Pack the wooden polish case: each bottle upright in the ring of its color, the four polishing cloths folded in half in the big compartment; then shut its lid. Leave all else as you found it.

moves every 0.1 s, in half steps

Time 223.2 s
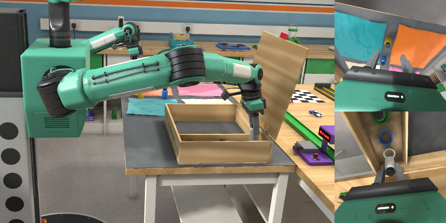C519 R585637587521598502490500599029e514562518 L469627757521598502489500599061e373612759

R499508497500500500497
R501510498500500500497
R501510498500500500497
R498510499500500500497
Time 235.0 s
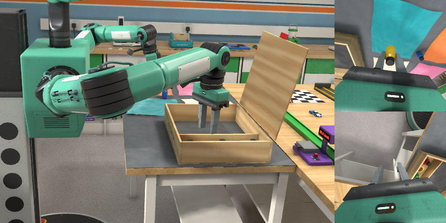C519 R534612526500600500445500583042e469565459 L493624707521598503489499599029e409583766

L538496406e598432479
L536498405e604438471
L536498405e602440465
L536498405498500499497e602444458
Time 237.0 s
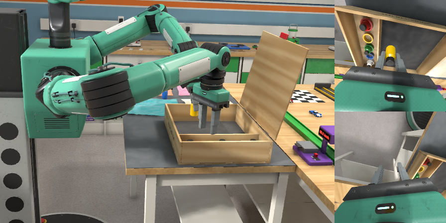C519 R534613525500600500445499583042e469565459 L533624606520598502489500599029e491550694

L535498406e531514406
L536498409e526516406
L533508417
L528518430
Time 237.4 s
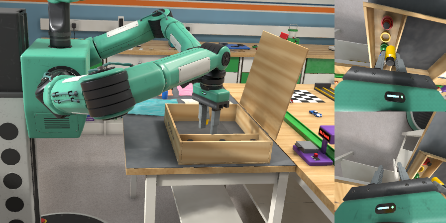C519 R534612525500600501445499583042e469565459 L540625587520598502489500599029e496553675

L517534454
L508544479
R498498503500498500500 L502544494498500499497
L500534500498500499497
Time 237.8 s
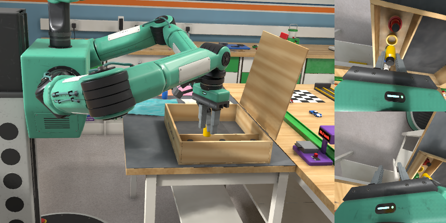C519 R534613525500600501444499583042e469565459 L542634583521598502490500599029e499559667

R497498501 L497518501
hold
L496498502500500500497
L498496503500500500497
hold
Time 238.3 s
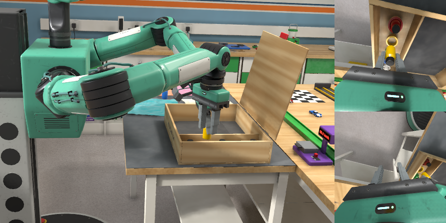C519 R534613525500600501444499583042e469565459 L542635583521598502490501599029e500560667

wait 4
L497498505
hold
hold
hold
L497500501
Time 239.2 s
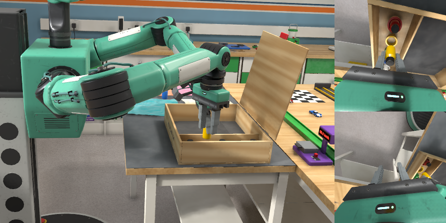C519 R534613525500600501444499583042e469565459 L542635583521598502490501599029e499560668

L497504501
L498508503
L498510503
L498510503
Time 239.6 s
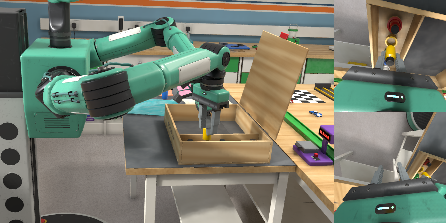C519 R534613525500600501444499583042e469565459 L542637583521598502490501599029e500561668

L498508503
L498508503
L498508503
L496510502
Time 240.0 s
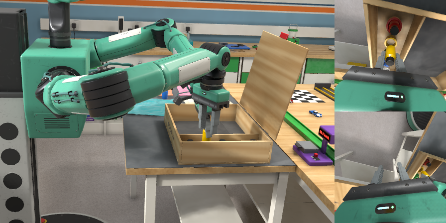C519 R534613525500600501444499583042e469565459 L542640584521598502490501599029e500562668

L497510501
L499510502
L499510502
L499510502501500498497
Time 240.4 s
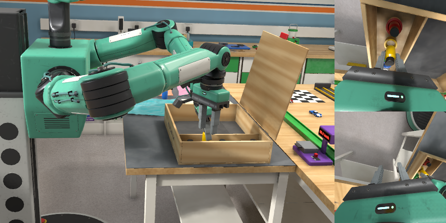C519 R534613525500600501444499583042e469565459 L542642584521598502490501599029e501564668

L497510501
L496508502500500500497
L498510503
L499510502
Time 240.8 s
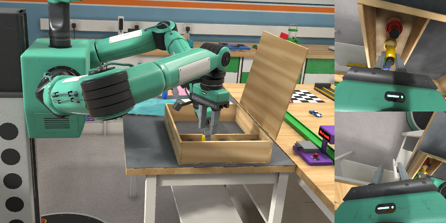C519 R534613525500600501444499583042e469565459 L542645584521598502490500599029e501565668

L497510501
L497508501
L499508502500500500497
L499510502
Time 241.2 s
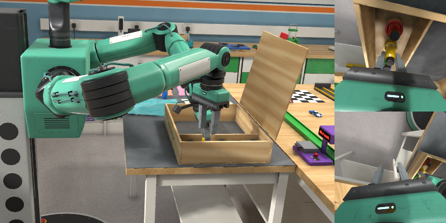C519 R534613525500600501444499583042e469565459 L542647584521598502490500599029e501566667

L499510502500500500497
L497510501
L497510501
L498510503e500502496
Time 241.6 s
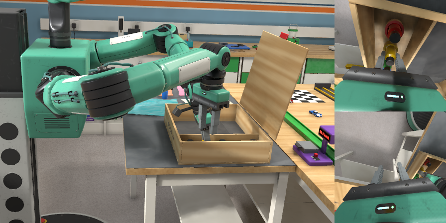C519 R534613525500600501444499583042e469565459 L542650584521598502490500599029e502568667

L498508503500500500497
L498508503500500500497
L496510502
L498510503
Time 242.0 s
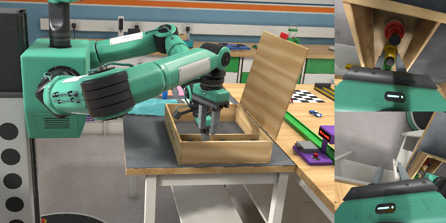C519 R534613525500600501444499583042e469565459 L542652584521598502490500599029e502568667

L499510502
L498510503
L499498502
L499498502500500500500
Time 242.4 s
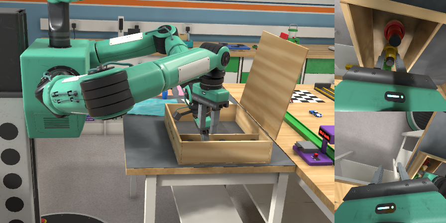C519 R533613525500600501444499583042e469565459 L542653584521598502490500599029e502568666

hold
L496498502
hold
L496498502500500500497
L496498502500500500513
hold
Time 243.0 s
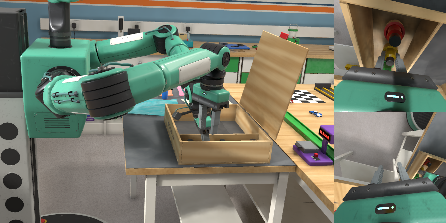C519 R534613525500600501444499583042e469565459 L542653584521598502490500599029e502568667

hold
hold
hold
L499498502
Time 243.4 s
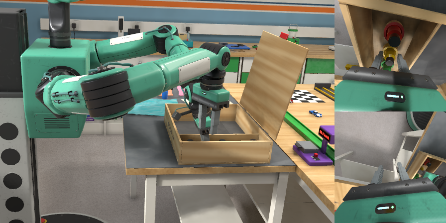C519 R534613525500600501444499583042e469565459 L542653584521598502490500599042e502568667

hold
hold
hold
L497482501
L497466501
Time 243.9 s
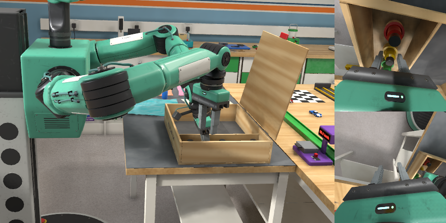C519 R534613525500600501444499583042e469565459 L542652584521598502490500599042e502568667

L499446502
L498434503
L497418508
L493412515
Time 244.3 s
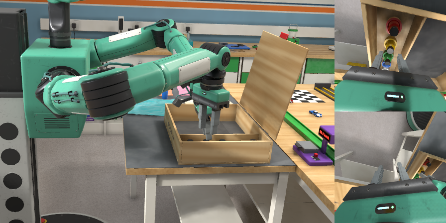C519 R534613525500600501444499583042e469565459 L542639584521598502490500599042e500561669

L488430537
L484456566500498500503
L479480589e481476575
L476490601500498500500
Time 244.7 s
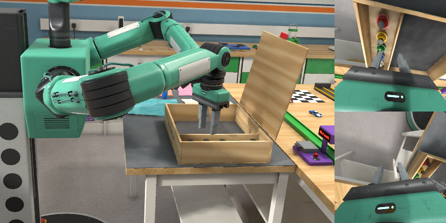C519 R534613525500600501444499583042e469565459 L539628596521598502489501599045e496554681

L474496604500496500500
L476498605
L476498605502496501500
L474496604502498501504
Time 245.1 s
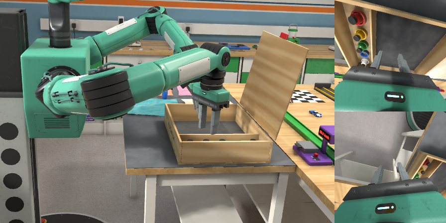C519 R534613525500600501444499583042e469565459 L535628618521598502486501599045e489553701

L474496604502498501500e456500585
L476496605500496500504e449498584
L477496604
L474498604
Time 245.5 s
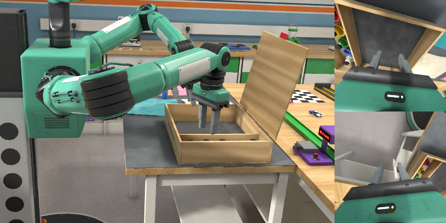C519 R534612525500600501444499583042e469565459 L530627640521598503485501599051e479553721

L474498604502496501500
L476496605
L475496603e431516572
L474498604500496500503e427518567
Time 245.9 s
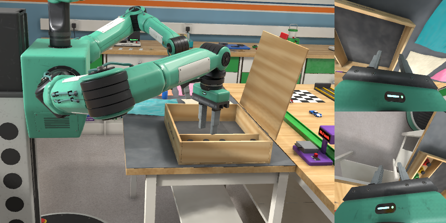C519 R534613525500600501444499583042e469565459 L525627662521598503483500599051e465557738

L474498604e424522564
L476496605e425530559
L476496605502498501500e423530555
L477496604502496501503e424532549
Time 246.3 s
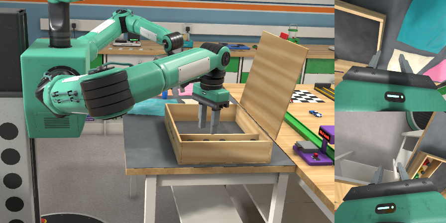C519 R534612525500600501444499583042e469565459 L521627684521598504481500598054e448562751

L475496603500496500500e423534544
L475498603500496500500e423536539
L475498603e428538532
L477496604502496501503e431538527
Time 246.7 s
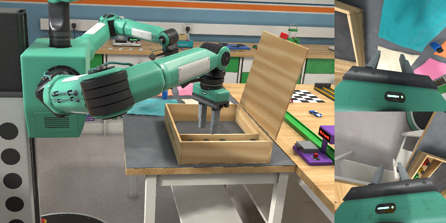C519 R534612525500600501444499583042e469565459 L516626706521598504479500598057e431570760

L477498604e430538525
L475500603e433538519
L475504603500498500500e438540515
L476510601e446538511
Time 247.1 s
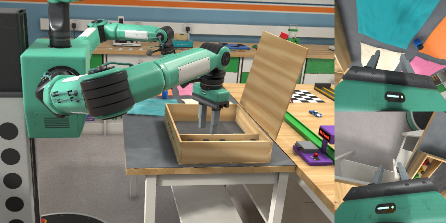C519 R534612525500600501444499583042e469565459 L511627728520598504477501597060e416579765

L478520599
L479528593503498499500
L481528583
L485524569
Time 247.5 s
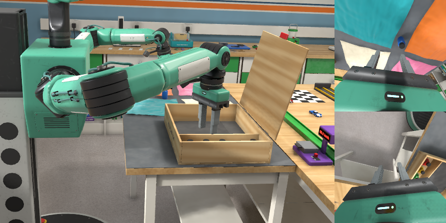C519 R534612525500600501444499583042e469565459 L507632748520598505476500597060e406587766

L489518552
L491512537
L494504517
L497500505
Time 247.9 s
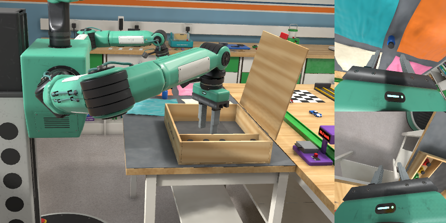C519 R534612525500600501444499583042e469565459 L506635756520598505476500597060e403589766

hold
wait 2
L499498497
L500498496
hold
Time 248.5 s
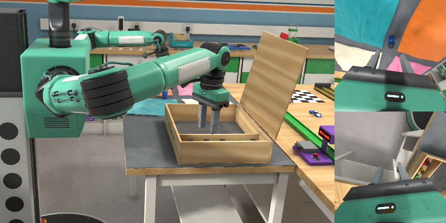C519 R534612525500600500444499583042e469565459 L506635756520598505476500597060e403589766

hold
hold
L498506499
L498514499
L498526499
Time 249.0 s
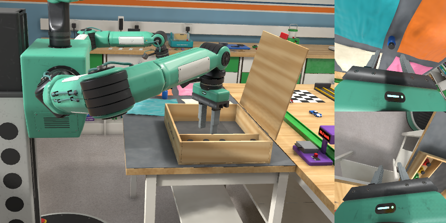C519 R534612525500600501444499583042e469565459 L506637756520598505476500597060e403589766

L497534501498500499497
L497544501
L498552499
L498550499
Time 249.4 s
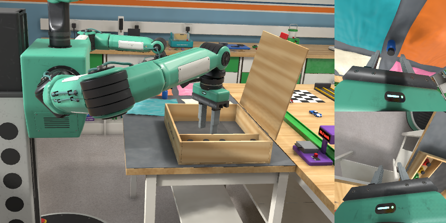C519 R534612525500600500444499583042e469565459 L506646756521598505476500597060e402591766

L498540499
L498528499
L498520499500500500497
L498510499
